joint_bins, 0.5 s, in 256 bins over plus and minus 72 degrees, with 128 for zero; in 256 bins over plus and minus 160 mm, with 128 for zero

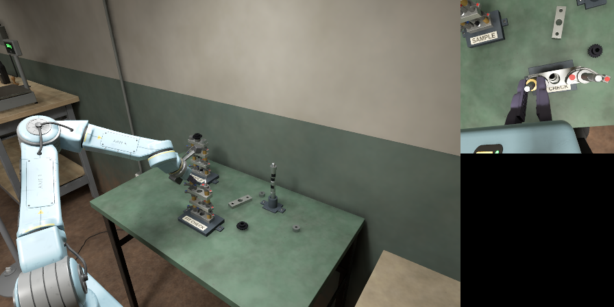R joints -68 58 -80 118 -68 -53 -48, 590 127 171, 58 1 -81, 0 -100 0, 15. Torso joints 492. Base. Camera -26 -592 767, 67 58 -47, 63 -77 -5

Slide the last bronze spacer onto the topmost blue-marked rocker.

128 127 128 128 127 127 128 162 128 128 128 128
